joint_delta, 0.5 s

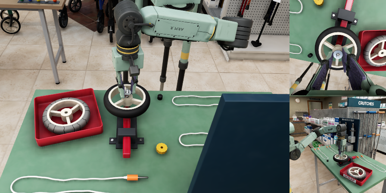R joints -15 112 72 102 64 101 -93, 567 -296 121, 0 0 -100, 0 -100 0, 25. Torso joints 568. Camera 1174 -445 670, -69 24 -68, 28 96 6

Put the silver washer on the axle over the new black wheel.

R498492509512508489496495
